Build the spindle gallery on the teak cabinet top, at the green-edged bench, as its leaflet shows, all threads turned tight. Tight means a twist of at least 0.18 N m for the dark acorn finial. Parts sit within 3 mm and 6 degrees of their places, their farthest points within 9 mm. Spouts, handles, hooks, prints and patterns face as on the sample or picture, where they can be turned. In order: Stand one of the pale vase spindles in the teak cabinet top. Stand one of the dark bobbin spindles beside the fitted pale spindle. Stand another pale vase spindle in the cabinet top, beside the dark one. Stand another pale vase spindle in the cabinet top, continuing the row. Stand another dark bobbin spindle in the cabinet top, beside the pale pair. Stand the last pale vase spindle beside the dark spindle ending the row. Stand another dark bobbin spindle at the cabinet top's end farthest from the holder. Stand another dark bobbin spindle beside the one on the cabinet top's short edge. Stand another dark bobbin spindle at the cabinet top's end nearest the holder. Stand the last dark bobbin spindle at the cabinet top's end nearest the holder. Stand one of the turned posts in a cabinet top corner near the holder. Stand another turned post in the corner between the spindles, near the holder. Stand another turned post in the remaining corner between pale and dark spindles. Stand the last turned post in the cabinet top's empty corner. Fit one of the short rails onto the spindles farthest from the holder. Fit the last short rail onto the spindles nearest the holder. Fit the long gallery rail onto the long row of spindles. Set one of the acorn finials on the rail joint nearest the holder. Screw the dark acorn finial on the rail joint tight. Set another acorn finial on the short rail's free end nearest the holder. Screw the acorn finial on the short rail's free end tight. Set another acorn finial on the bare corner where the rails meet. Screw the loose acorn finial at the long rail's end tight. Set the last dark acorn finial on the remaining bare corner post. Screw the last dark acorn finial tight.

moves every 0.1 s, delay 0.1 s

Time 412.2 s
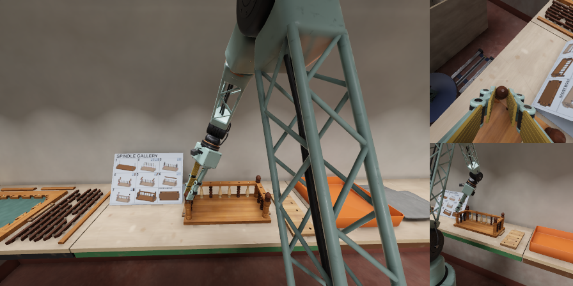C520 R470614390460589477448498585027e527463322 E479520

R501505501
R500506500
R500506500
hold
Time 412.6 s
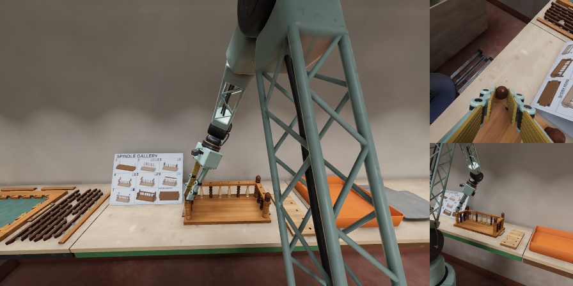C520 R470615390458588478448497585027e528463323 E479520

hold
R500502499
R500499499
hold
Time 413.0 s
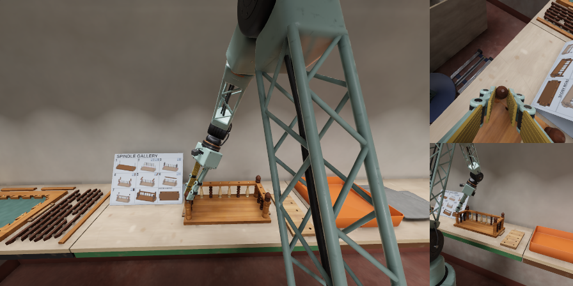C520 R470615390459588478448497585027e528463322 E479520

R500501499
R500504499500500501500
R500506500
hold
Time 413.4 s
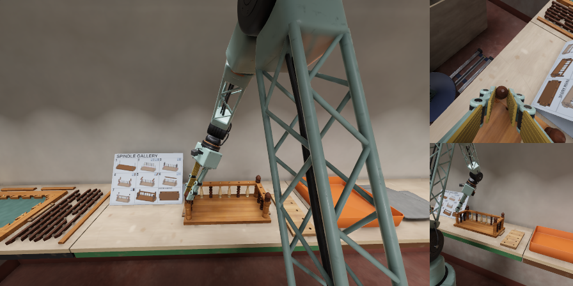C520 R470615390459588478448496585027e528462322 E479520

hold
R499506499
hold
R499505499
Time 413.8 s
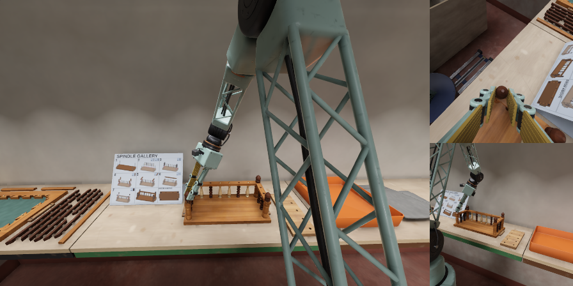C520 R470615390458588478448497585027e528463323 E479520

R499502499
R499499499
R498499499
R498501500501500500500
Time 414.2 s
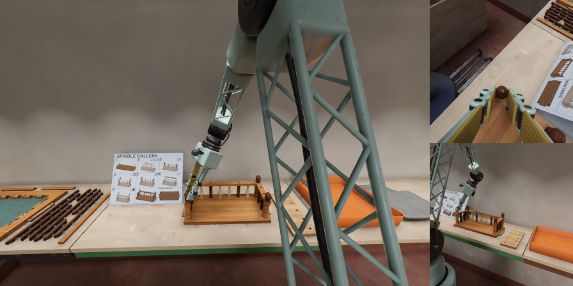C520 R470615389459588478448496585027e528462322 E479520

R499504501
R500506500
hold
hold
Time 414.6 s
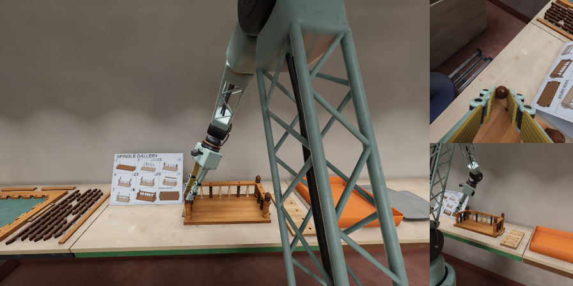C520 R470615389458588479448496585027e528462322 E479520

R500502500
R500499501
R501499502
R501501503
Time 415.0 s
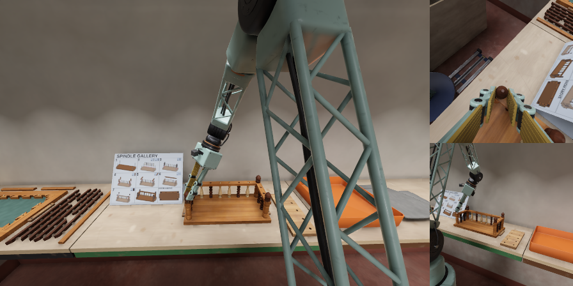C520 R470615389459589479448496585027e528462321 E479520

R501504502500500501500
R501506501
R501506501501500500500
hold
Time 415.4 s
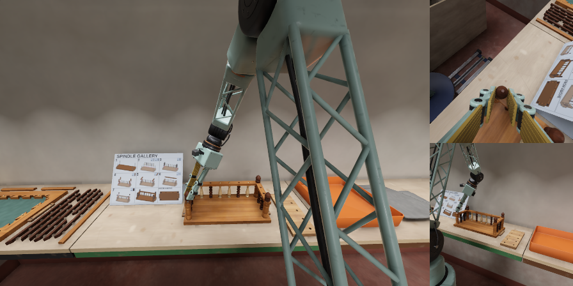C520 R470615390457588478448495585028e528463323 E479520

hold
hold
R499501499
R498497499501500499500
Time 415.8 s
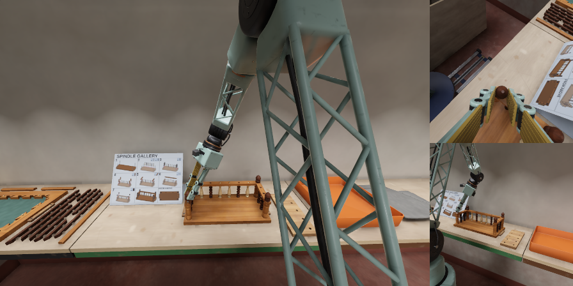C520 R470615391458588479447495585027e528463323 E479520

R498496498503500497500
R498497498504500496500
R498500498504501496500
R497502499503501497500
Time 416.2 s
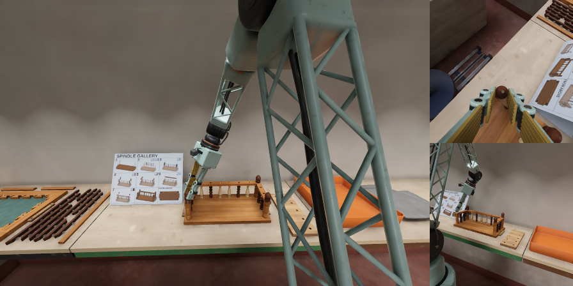C520 R470614390460590481447494585027e527461319 E479520

R499504500502500498500
R500506500
R500506500
hold
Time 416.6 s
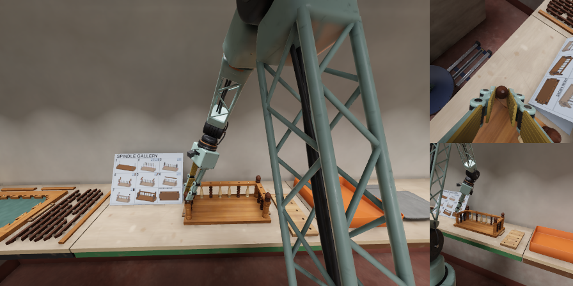C520 R469615390463592485447493585027e526460317 E479520

hold
R500501500
R501498500
R503498501
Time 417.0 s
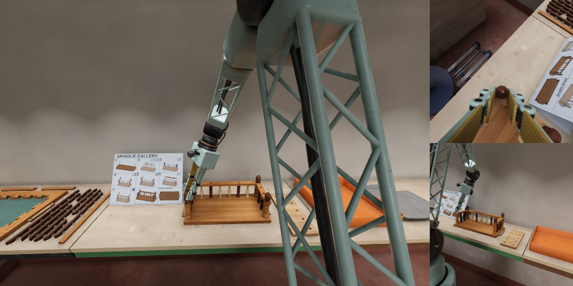C520 R469615389463592485448493585027e527460317 E479520

R504501501
R503505501
R501506501
R501506501
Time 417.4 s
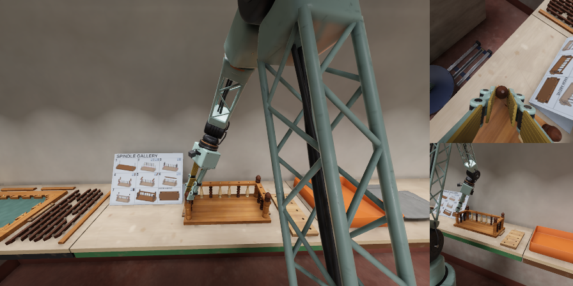C520 R470615390463592485447493585027e527460317 E479520

hold
hold
R499505499
R499504499
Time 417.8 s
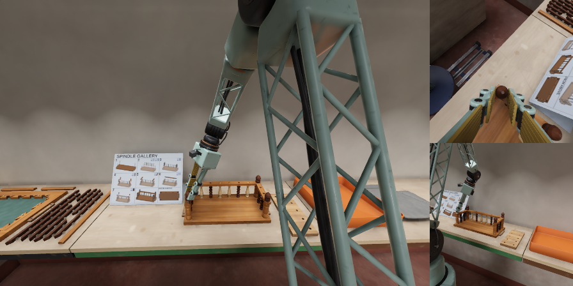C520 R471615390463591484448493585027e527461317 E479520

R499501499
R499497499
R498498500501500500500
R498500501501500499500
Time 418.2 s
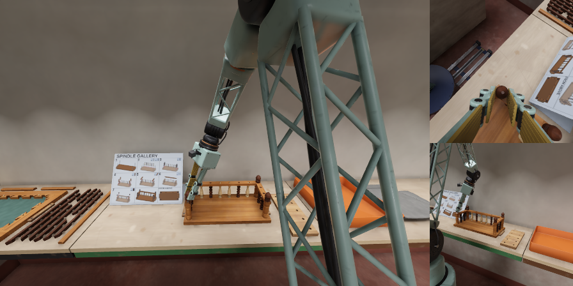C520 R471614390464592485448493585027e527460316 E479520

R498505501501500499500
R499506501
hold
hold
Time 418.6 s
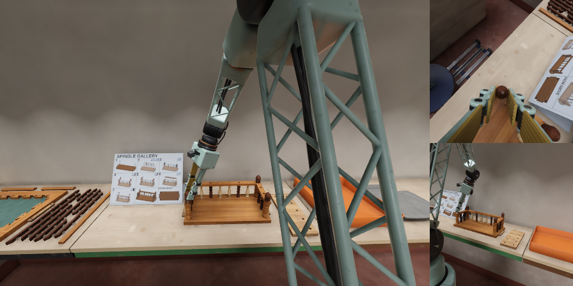C520 R470615390464592486447493585027e526460317 E479520

R500501500
R500497500
R500498497
R500501495501500499500
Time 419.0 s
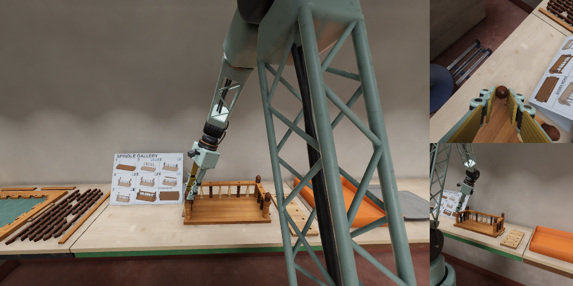C520 R470614390464592486447493585027e527460316 E479520

R500505497
R500505499
R500505500
hold
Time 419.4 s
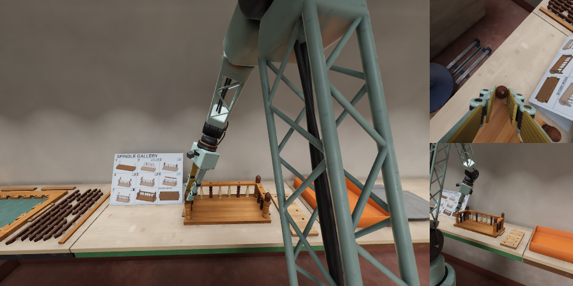C520 R470615389465593487448492585027e527459315 E479520

hold
R500499500
R500492500
R499485499501500498500
